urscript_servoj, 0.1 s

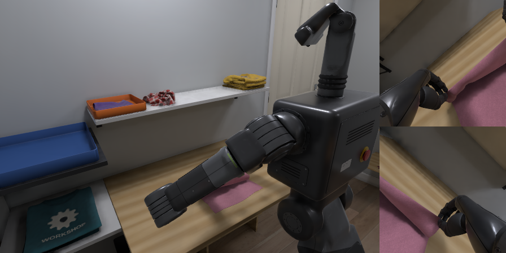R joints 21 42 -60 122 -8 -67 66, 404 -133 876, 26 3 -96, 96 10 26, 0, tips 16 42 122, 21 57 125, 5 57 125, -13 52 122, -28 55 109. L joints 36 47 -80 123 -9 -69 82, 391 136 870, 26 -3 -97, -96 10 -26, 0, tips 15 -42 123, 21 -57 126, 4 -55 125, -13 -50 122, -28 -53 109. Torso joints 390. Base. Camera -305 628 1493, 81 -47 -35, -52 -85 -5
servoj([0.3591, 0.7346, -1.0399, 2.1210, -0.1430, -1.1736, 1.1601]) # right
rq_move(255) # right
set_thumb([0.016, 0.042, 0.122]) # right
set_index([0.021, 0.057, 0.125]) # right
set_middle([0.005, 0.057, 0.125]) # right
set_ring([-0.013, 0.052, 0.122]) # right
set_little([-0.028, 0.055, 0.109]) # right
servoj([0.6229, 0.8266, -1.3958, 2.1404, -0.1494, -1.2094, 1.4253]) # left
rq_move(255) # left
set_thumb([0.015, -0.042, 0.123]) # left
set_index([0.021, -0.057, 0.126]) # left
set_middle([0.004, -0.055, 0.125]) # left
set_ring([-0.013, -0.050, 0.122]) # left
set_little([-0.028, -0.053, 0.109]) # left
set_torso([0.390])
set_base([0.000, 0.000, 0.0000])

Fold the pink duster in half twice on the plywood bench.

servoj([0.3011, 0.7385, -1.0537, 2.1086, -0.2141, -1.1425, 1.1958]) # right
set_thumb([0.016, 0.053, 0.118]) # right
set_index([0.020, 0.049, 0.122]) # right
set_middle([0.004, 0.054, 0.123]) # right
servoj([0.5747, 0.8282, -1.4102, 2.1306, -0.2133, -1.1974, 1.4541]) # left
set_thumb([0.017, -0.054, 0.118]) # left
set_index([0.021, -0.047, 0.122]) # left
set_middle([0.004, -0.051, 0.123]) # left
